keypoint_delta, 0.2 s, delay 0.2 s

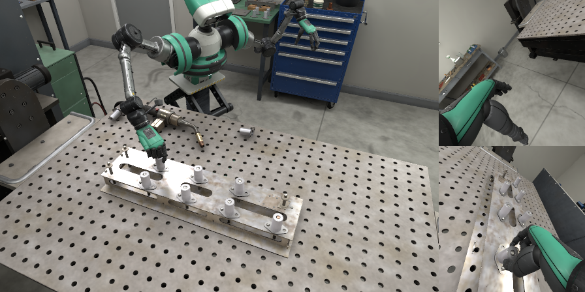R -229 801 887, 3 100 4, 67 1 -74, 17, tips 15 27 125, 15 71 126, 6 45 63, -10 43 56, -22 42 51. L 480 686 1692, 0 100 0, -68 0 73, 96, tips 15 12 123, 21 -106 124, 4 -106 125, -13 -107 122, -28 -104 102. Base. Camera 916, 0 64 77, 100 0 0

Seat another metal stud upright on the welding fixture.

R500484499490500512510500490t500487500i500508500m500499505r500499503l501498502 L500500500 B500500500
